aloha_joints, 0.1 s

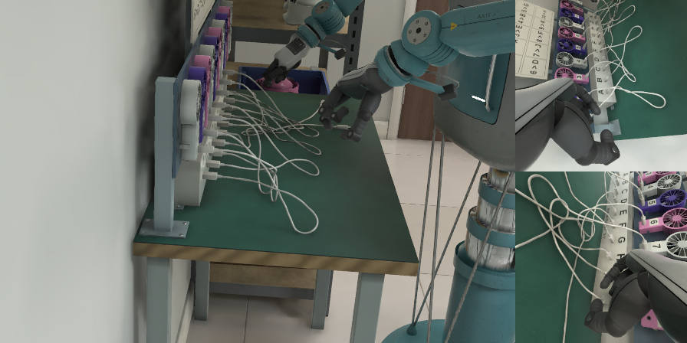R joints 69 99 -107 110 -16 -8 53, 384 -514 76, 35 -40 -85, 76 65 0, 11, tips 17 28 107, 18 65 108, 6 43 74. L joints 113 60 -121 122 60 -29 -8, 498 191 201, 48 12 -87, -22 97 1, 18, tips 17 -24 106, 17 -70 108, 7 -44 75. Torso joints 293. Base. Camera 940 1234 605, -27 -88 -39, -96 27 6
[1.966, 1.040, -2.112, 2.128, 1.054, -0.504, -0.140, 0.18, 0.017, -0.024, 0.106, 0.017, -0.070, 0.108, 0.007, -0.044, 0.075, 1.211, 1.729, -1.861, 1.928, -0.275, -0.134, 0.923, 0.12, 0.017, 0.028, 0.107, 0.018, 0.065, 0.108, 0.006, 0.043, 0.074, 0.293, 0.000, 0.000, 0.000]

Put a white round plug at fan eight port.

[1.961, 1.038, -2.112, 2.125, 1.049, -0.501, -0.139, 0.18, 0.017, -0.024, 0.106, 0.017, -0.070, 0.108, 0.007, -0.044, 0.075, 1.137, 1.739, -1.831, 2.035, -0.250, -0.357, 1.005, 0.12, 0.017, 0.028, 0.107, 0.018, 0.065, 0.108, 0.006, 0.044, 0.074, 0.295, 0.000, 0.000, 0.000]
